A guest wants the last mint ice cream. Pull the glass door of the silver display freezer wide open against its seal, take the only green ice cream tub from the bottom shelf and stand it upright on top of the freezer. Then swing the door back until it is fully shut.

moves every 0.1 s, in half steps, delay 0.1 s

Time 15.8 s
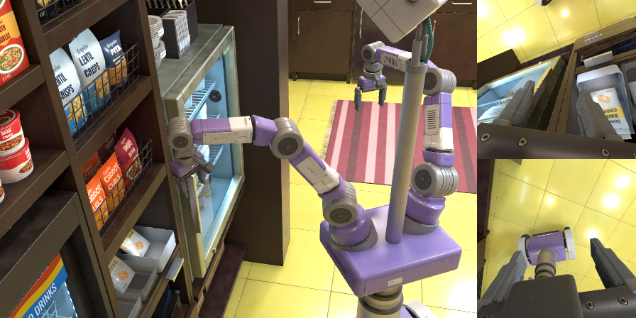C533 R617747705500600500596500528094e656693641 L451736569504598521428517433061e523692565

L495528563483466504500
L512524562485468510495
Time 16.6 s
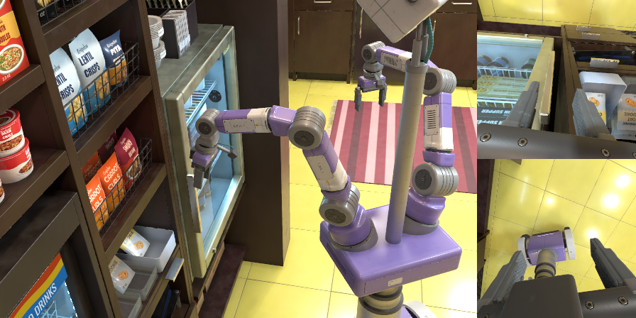C533 R618748705500600500596500528094e656693641 L456747592476597507465498406049e539685564

L477532522511488522500
L463534518507492515500
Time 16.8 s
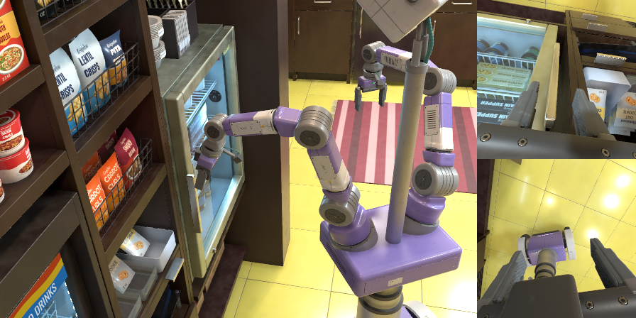C533 R618748705500600500596500528094e656693641 L455751595466593509471499404049e543683562

L465530514
L475520508
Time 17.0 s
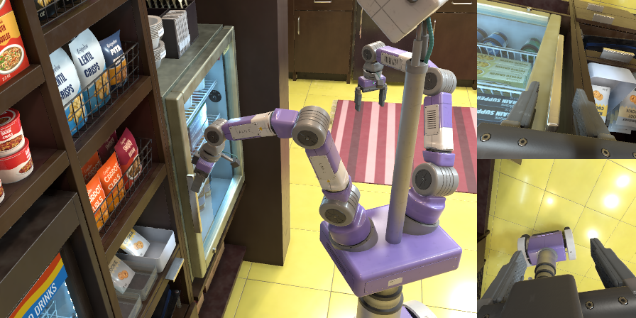C533 R618748705500600500596500528094e656693641 L450754597462592510474500403049e541684563

L484508503501500502500
L493504501
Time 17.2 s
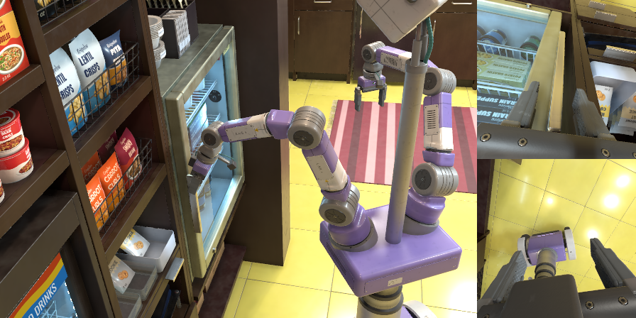C533 R617748705500600500596500528094e656693641 L448756597461592510474500403049e539685564

L497502500
hold
hold
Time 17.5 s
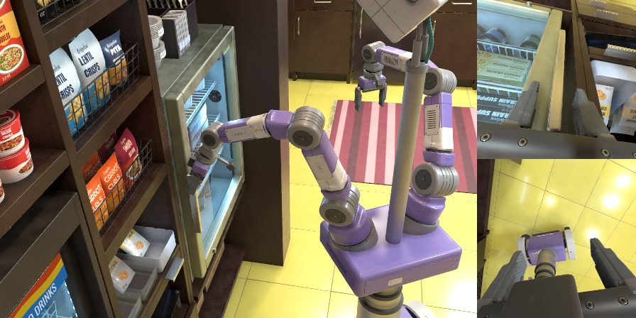C533 R618747705500600500596500528094e656693641 L447756598461591511474500403049e538685564

L498502501500500500460
L498502501500500500460
L498502501500500500460
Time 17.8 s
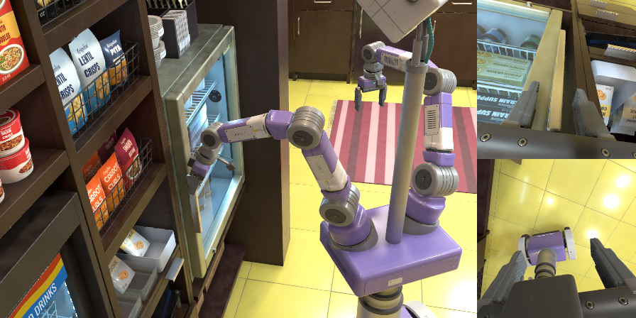C533 R618748705500600500596500528094e656693641 L447756598461591511474500403049e538685564

L497502500500500500460
L497502497498498501468
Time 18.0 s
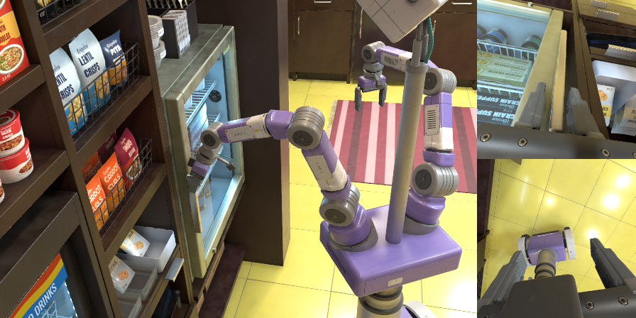C533 R618748705500600500596500528094e656693641 L448756598461591511473501404026e538685564

hold
hold
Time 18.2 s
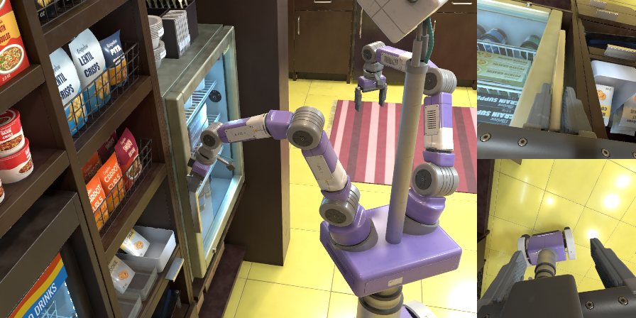C533 R618748705500600500596500528094e656693641 L447756598461591511474500404020e538685564

hold
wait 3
R489496499501500502500 L504502499
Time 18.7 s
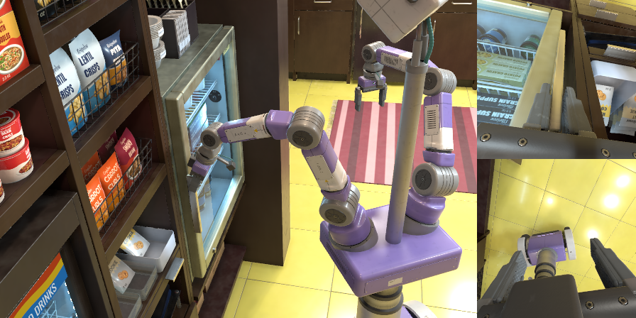C533 R618748705500600500596500528094e656693641 L447756598461591511474500404020e538685564

R476488496504498505500 L510502497500498500500
R458474493508496506500 L523502494500494500500
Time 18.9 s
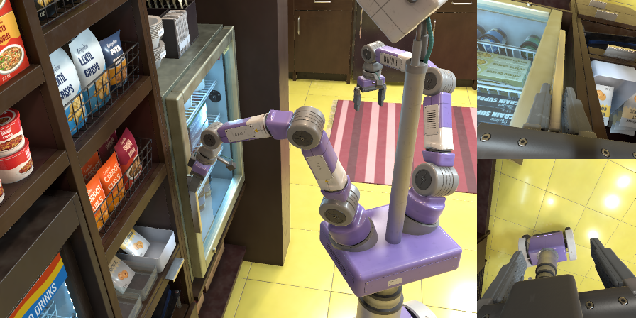C533 R616747705499600501596501528094e655693641 L447756598461591511474500403020e538685564

R441462489512494508500 L544502490500492500500
R429454483512492511500 L565502485500488500500
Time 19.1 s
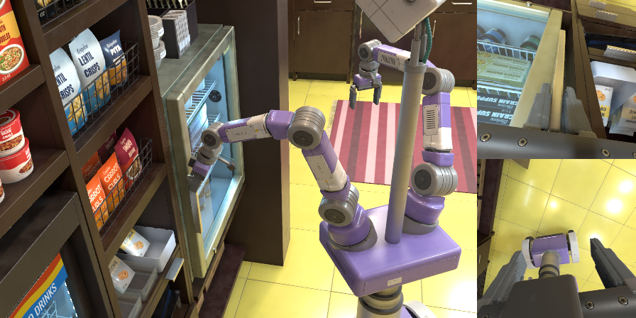C533 R610744704496600504595502530094e655692640 L448756597461591510475500403020e539684564

R431450479513492513500 L588502482500486500500e567484481
R427448480514492514500 L591502485500484500500
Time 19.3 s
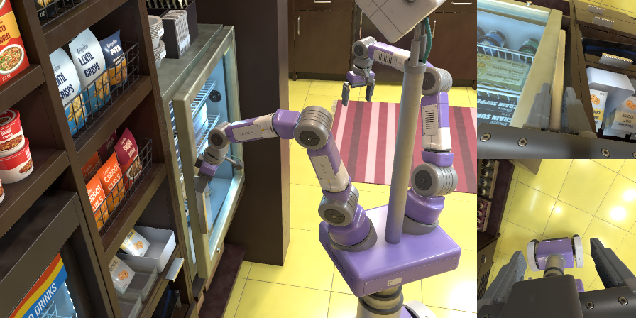C533 R602738702492599509594505533094e653691639 L456756596460591508480500402020e544683562

R414450480513492513500 L584500488500486500500
R413450476515492511500 L590500490500484500500
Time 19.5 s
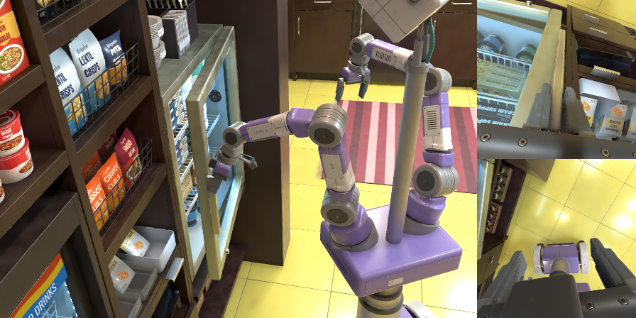C533 R593732700486598514593508536094e651690637 L466756594459591506485500401020e552682560

R421450477516492513500 L603500493500482500500
R423450475516492516500 L608500496502482499500
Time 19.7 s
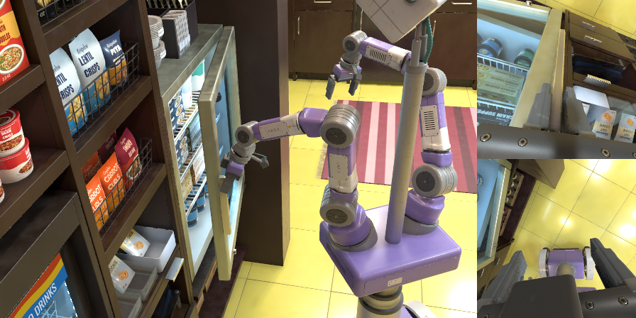C533 R586728698483597517592509539094e647690636 L474756593459591504490500401020e561681558

R418452476516492516500 L605500499502482499500
R419452474516492513500 L601500503502484499500
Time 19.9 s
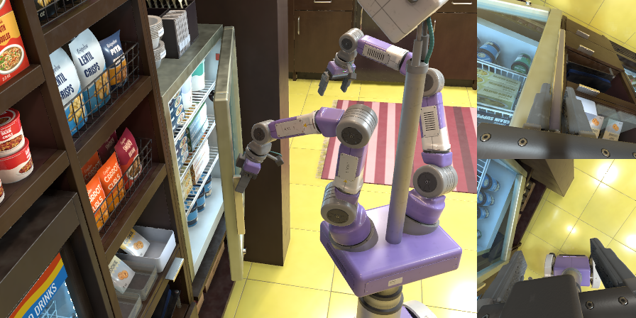C533 R577723695477595522590512542094e645689635 L486756593459591501497500400020e572681556

R423452473516492513500 L598500505502484499500
R433458475515494511500 L586500507502486499500
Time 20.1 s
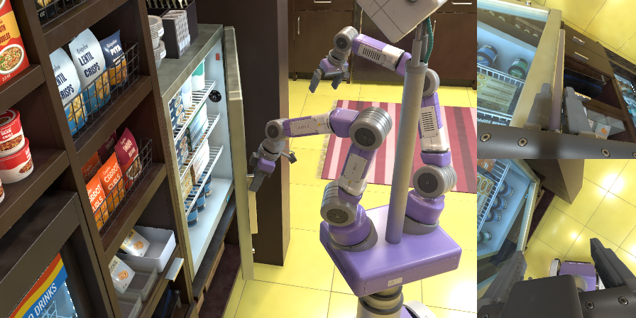C533 R568717692472592527588514546094e641689634 L497756593459591498504500400020e581683555

R445466478512494511500 L568500507502488499500
R460478483509496508500 L545500504
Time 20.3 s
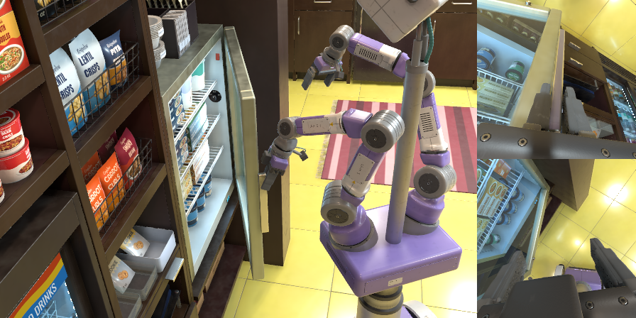C533 R559712688466588532586515549094e638689632 L509757594459591495511499401020e589685554

R478486489505498506500 L527500504502496499528
R491494495 L514500501
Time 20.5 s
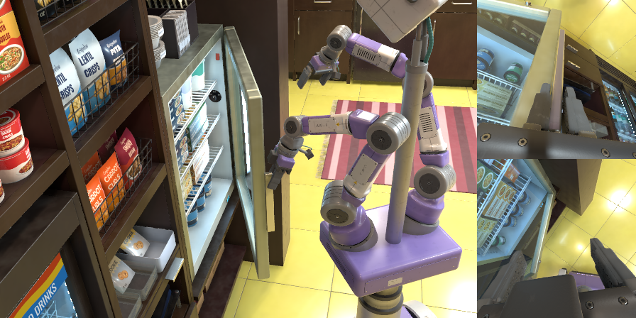C533 R555709687463586534585516551094e637688631 L513757595460591494514499401020e593686553

hold
R500500500
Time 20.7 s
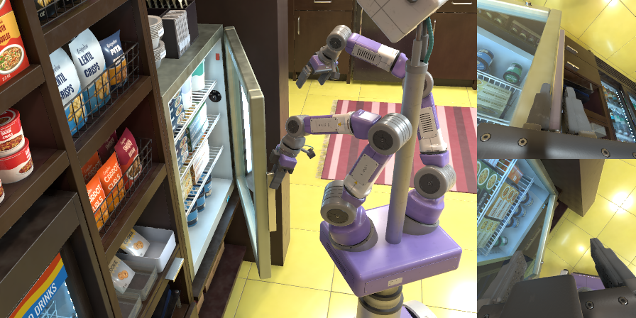C533 R555709686462586534584517551094e636688631 L514757595460591494514499401020e594687553

hold
hold
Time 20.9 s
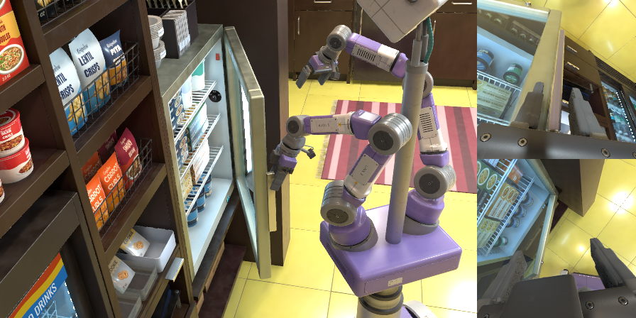C533 R555709686462586534584517551094e636688631 L514757595460591494514500401045e594687553

L501500502
L515494503
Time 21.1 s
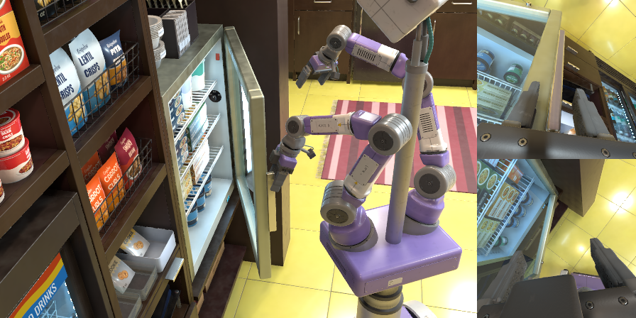C533 R555709686462586534584517551094e636688631 L514757595460591494514500401048e594687552

L531488503
L539486504
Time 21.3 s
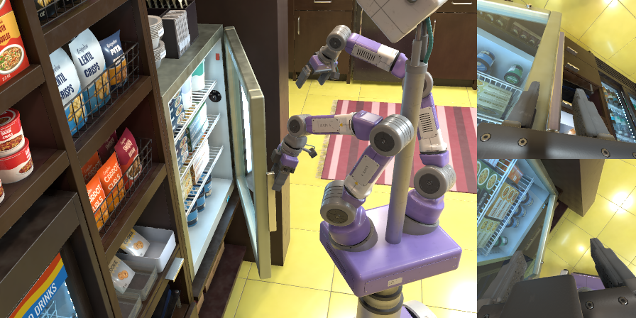C533 R555709686462586534584517551094e636688631 L516756595460591494514500401048e595687552

L541488505
L524494504
